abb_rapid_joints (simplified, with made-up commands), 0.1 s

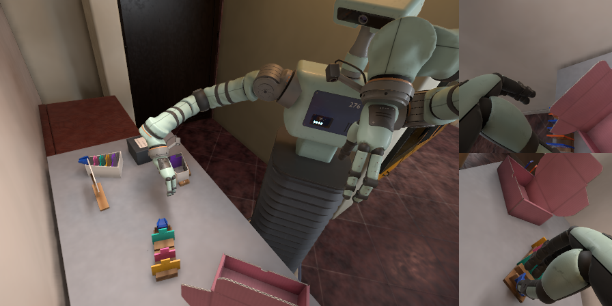R joints -15 59 17 98 119 -74 -37, 345 -465 125, 11 10 -99, 72 68 15, 13, tips 12 26 105, 18 52 105, 3 52 105. L joints 125 31 -84 82 118 -98 109, 484 -63 473, 0 0 -100, -100 0 0, 81, tips 13 10 103, 18 -89 104, 3 -90 105. Torso joints 337. Base. Camera 799 -204 693, -78 -14 -61, -27 95 13
T_ROB_R: MoveAbsJ [-15.3,59.3,16.6,98.4,119.2,-74.2,-37.1], v10, fine, tool0;
T_ROB_R: g_MoveTo 12.8;
T_ROB_R: Set_thumb [12.3,26.5,104.7];
T_ROB_R: Set_index [17.5,51.9,105.3];
T_ROB_R: Set_middle [3.2,51.9,105.3];
T_ROB_L: MoveAbsJ [124.5,31.2,-83.7,82.2,118.2,-98.0,108.5], v10, fine, tool0;
T_ROB_L: g_MoveTo 80.6;
T_ROB_L: Set_thumb [12.7,10.3,103.3];
T_ROB_L: Set_index [17.8,-89.0,104.3];
T_ROB_L: Set_middle [3.5,-89.5,105.2];
Set_torso [337.2];
Set_base [0.0,0.0,0.0];

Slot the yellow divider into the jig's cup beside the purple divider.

T_ROB_R: MoveAbsJ [-5.5,58.9,9.1,96.3,112.4,-70.7,-30.8], v400, fine, tool0;
T_ROB_R: g_MoveTo 12.7;
T_ROB_R: Set_thumb [12.4,26.6,104.7];
T_ROB_R: Set_index [17.5,52.0,105.3];
T_ROB_R: Set_middle [3.2,52.5,105.4];
T_ROB_L: MoveAbsJ [124.6,31.3,-83.7,82.2,118.3,-98.1,108.6], v10, fine, tool0;
